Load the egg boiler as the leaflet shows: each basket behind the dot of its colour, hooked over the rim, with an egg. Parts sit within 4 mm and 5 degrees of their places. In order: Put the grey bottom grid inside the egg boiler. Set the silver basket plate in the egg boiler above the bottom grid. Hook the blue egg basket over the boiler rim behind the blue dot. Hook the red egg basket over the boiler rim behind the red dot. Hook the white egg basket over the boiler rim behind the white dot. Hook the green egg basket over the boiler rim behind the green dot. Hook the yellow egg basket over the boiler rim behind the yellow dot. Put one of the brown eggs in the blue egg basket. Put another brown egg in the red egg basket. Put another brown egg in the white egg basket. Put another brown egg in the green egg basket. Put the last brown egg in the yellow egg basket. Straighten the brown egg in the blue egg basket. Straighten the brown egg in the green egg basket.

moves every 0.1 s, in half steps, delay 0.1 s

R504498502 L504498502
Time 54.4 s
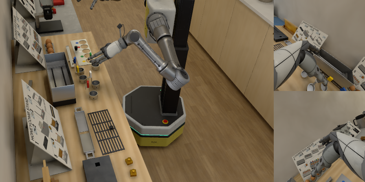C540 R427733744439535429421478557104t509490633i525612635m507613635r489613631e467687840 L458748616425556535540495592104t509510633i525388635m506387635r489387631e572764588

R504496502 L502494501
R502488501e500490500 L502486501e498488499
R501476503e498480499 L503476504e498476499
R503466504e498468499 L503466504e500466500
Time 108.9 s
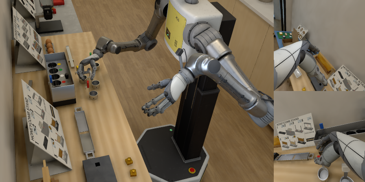C540 R446780602509564424401500488031t515527634i526574635m507574635r489543571e534772696 L521694468418556513512495599104t509510633i525388635m506387635r489387631e638710473

hold
hold
R501512504t500503500i500497500m500497500
R503524504t501504500i500496500m500495500
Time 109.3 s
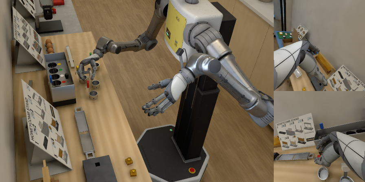C540 R446781602509565424401500488029t515528634i526573635m507574635r489543571e534772696 L521694468418556513512495599104t509510633i525388635m506387635r489387631e638710473

R503530504t501504500i500496500
R502530502t501504500i500496500m500495500
R503528504i500496500m500495500
R503524504t500503500i500496500m500495500
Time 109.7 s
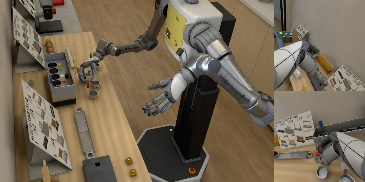C540 R446787602509564424401500488018t516533634i526568635m507567635r489543571e536773696 L521694468418556513512495599104t509510633i525388635m506387635r489387631e638710473

R500514502t500503500i500495500m500495500
Rt501503500i500495500m500495500
Rt501504500i500495500m500495500
R503498504i500495500m500495500
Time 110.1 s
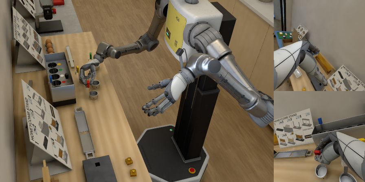C540 R446789602509564424401500488010t516536634i526563635m507562636r489543571e537773695 L521694468418556513512495599104t509510633i525388635m506387635r489387631e638710473

Rt500501500i500499500m500499500
Rt501506498i499498499m499497498r500500499
Rt501512496i498496498m499495497r500500497
Rt501515495i498494497m499493496
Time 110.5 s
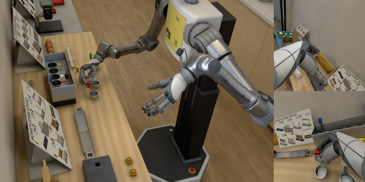C540 R446789602509564424401500488008t516537634i525561635m507561636r489543570e537773695 L521694468418556513512495599104t509510633i525388635m506387635r489387631e638710473

Rt501514496r500500497
R500496502t501514496i499493498m500493497r500500497
R500482502t501514496r500500497
R500464502t501514496r500501497
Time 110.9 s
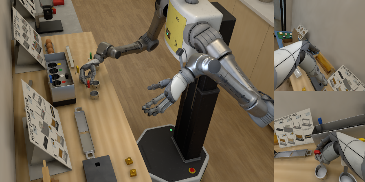C540 R446789602509565424401500488007t516537634i525561635m507561635r489543566e537773695 L521694468418556513512495599104t509510633i525388635m506387635r489387631e638710473

R498432502t501514496r500501497
R494406503500498500500t501514496r500501497
R480386504500494500500t501514495r500501497
R464384503500490500500t501514495
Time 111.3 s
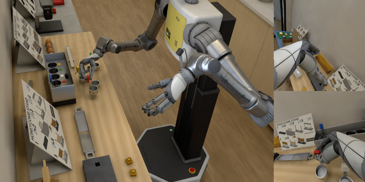C540 R444771602510565424401500487007t516537634i525561636m507561635r489545562e529770697 L521694468418556513512495599104t509510633i525388635m506387635r489387631e638711473

R440388506500488500500t500514495r500501499
R422400507500488500500t500513496r500502499
R406416508500490500500t500513496
R396430508498490500500t500513496
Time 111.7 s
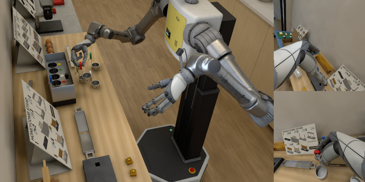C540 R429751603516565425402500479007t516537634i525561636m507561635r489547560e505759700 L521694468418556513512495599104t509510633i525388635m506387635r489387631e638711473

R388444510498492500500t500514496
R384460510500492500500t500514496
R385494508500490500500t500514496
R393532504500488502500t500514496
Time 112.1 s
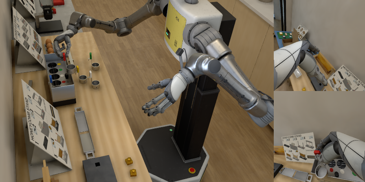C540 R409743604521564426404501473007t516537634i525561636m507561635r489547560e486745697 L521694468418556513512495599104t509510633i525388635m506387635r489387631e638711473

R423572501500492502500t500514495
R453590501t500514495
R482580500t500514495
R494552501500502502500t500513496
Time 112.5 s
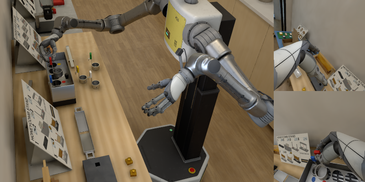C540 R394757603525564428405501467007t516537634i525561636m507561635r489547560e482743691 L521694468418556513512495599104t509510633i525388635m506387635r489387631e638711473

R500528502t500513496
Rt500513496
Rt500514496
Rt500514496
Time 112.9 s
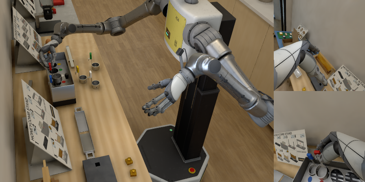C540 R394762603525564427405500468007t516537634i525561636m507561635r489547560e483745690 L521694468418556513512495599104t509510633i525388635m506387635r489387631e638711473

R502500502t500514496
Rt500514496
Rt499514496
Rt499514495
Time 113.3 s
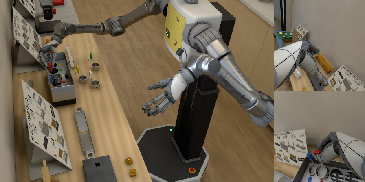C540 R394762603524564428405500468007t516537634i525561636m507561635r489547560e483745690 L521694468418556513512495599104t509510633i525388635m506387635r489387631e638711473

R498502502t499514495
R494508501498498500500t499514495
R492514502t499513496
R492518502498498498500t499513496
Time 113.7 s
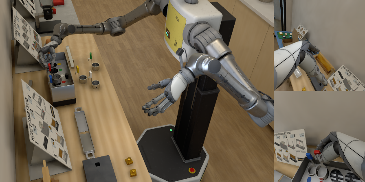C540 R393764603525564427406500467007t516537634i525561636m507561635r489547560e482744689 L521694468418556513512495599104t509510633i525388635m506387635r489387631e638711473

R496522503498498498500t499513496
R498524502t499514496
R500524502t499514496
R502522502t499514496
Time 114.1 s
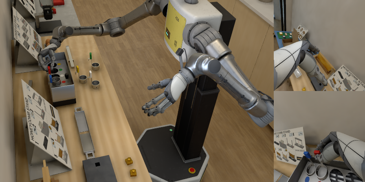C540 R392770603526563427406500466007t516537634i525561636m507561635r489547560e482745687 L521694468418556513512495599104t509510633i525388635m506387635r489387631e638711473

R503516504t499514495
R503508504t499514495
Rt499514495
Rt499513496
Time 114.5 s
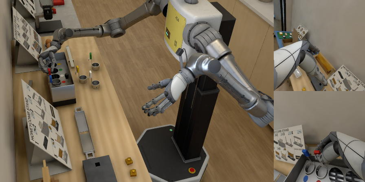C540 R392771603526563427406500466007t516537634i525561636m507561635r489547560e483746687 L521694468418556513512495599104t509510633i525388635m506387635r489387631e638711473

Rt499513496
Rt499514496
Rt499514496
R500500502t499507498i500497499m499496499
Rt500500499i500499500m500499500
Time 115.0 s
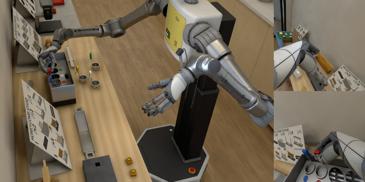C540 R392772603526563427406500466008t516537634i526561636m507561636r489547560e483746687 L521694468418556513512495599104t509510633i525388635m506387635r489387631e638711473

R502500502t500499500i500501500m500501500
hold
Rt500500499i500502500m500501500
Rt500499500m500501500
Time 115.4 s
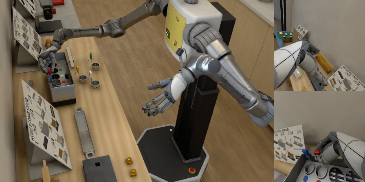C540 R392772603526563427406500466011t516535634i526563636m507562636r489547560e483746686 L521694468418556513512495599104t509510633i525388635m506387635r489387631e638711473

Rt499495500i500505500m500506499
Rt499493500i500509500m500510499r500498505
R500492502t499492500i500510500m500510500
R500480502t499496500r500499506
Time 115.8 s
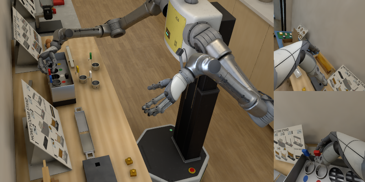C540 R392772603526563427406500466027t515528634i526571636m507572635r489545564e483746686 L521694468418556513512495599104t509510633i525388635m506387635r489387631e638711473

R503460504t500499500r500499506
R507444507r500499505
R529444515r500499504
R567464528500502500500
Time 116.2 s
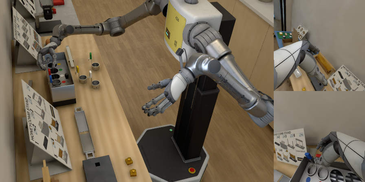C540 R396761604526563427406500467030t515527634i526574636m507574636r489544571e483744690 L521694468418556513512495599104t509510633i525388635m506387635r489387631e638711473

R597496540500502500500
R611520546
R611534548500500500500
R611538546
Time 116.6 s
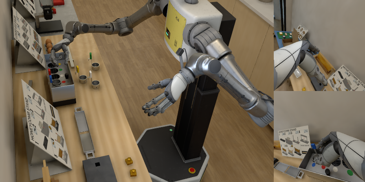C540 R414764612524564427405499469030t515527634i526574636m507574636r489544571e499753704 L521694468418556513512495599104t509510633i525388635m506387635r489387631e638711473

R613540545500500498500
R613540545500500498500e607530548
R608540544
R600540542500500500500
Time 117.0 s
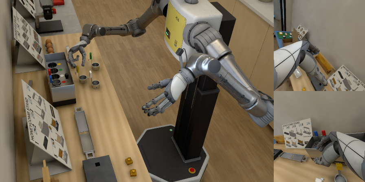C540 R439773622523564427405500470030t515527634i526574636m507574636r489544571e521759714 L521694468418556513512495599104t509510633i525388635m506387635r489387631e638711473

R576540532
R540538517
R513528506
R502518502
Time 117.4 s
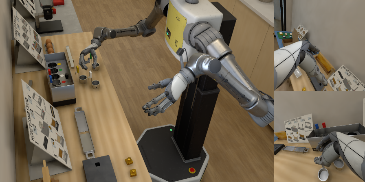C540 R447780625523565427405500470030t515527634i526574636m507574636r489544571e532761718 L521694468418556513512495599104t509510633i525388635m506387635r489387631e638710473

hold
hold
hold
R503510504t500503500i500495500m500496500
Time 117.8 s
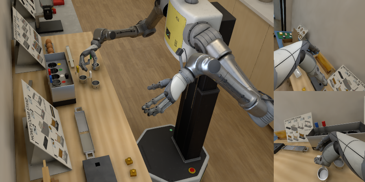C540 R447780625523564427405500470030t515527634i526574636m507574636r489544571e533761718 L521694468418556513512495599104t509510633i525388635m506387635r489387631e638711473

R503524504t501505500i500494500m500494500
R502532502i500494500m500494500
R502532502t501504500i500494499m500494499
R503528504500502500500t501503501i500494500m500494500
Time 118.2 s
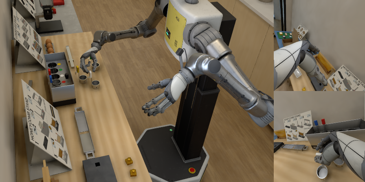C540 R447787626523564427405500470016t516533634i526566635m507566635r489544571e534761717 L521694468418556513512495599104t509510633i525388635m506387635r489387631e638710473

R503524504t501503500i500495500m500495500
R502514502t501505500i500495500m500495500
Rt501505500i500494500m500494500
Rt500500499i500496500m500499500
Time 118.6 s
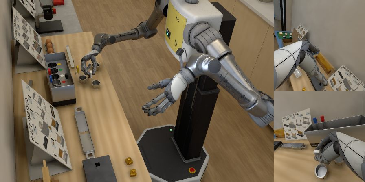C540 R447790626523564427405500470009t516535635i526561636m507561636r489544571e535762717 L521694468418556513512495599104t509510633i525388635m506387635r489387631e638711473

Rt500506498i499497498m499498498r500500499
Rt501512496i498496497m499496497r500500497
Rt502516495i498495497m499494497
Rt501515496i499494498r500500497
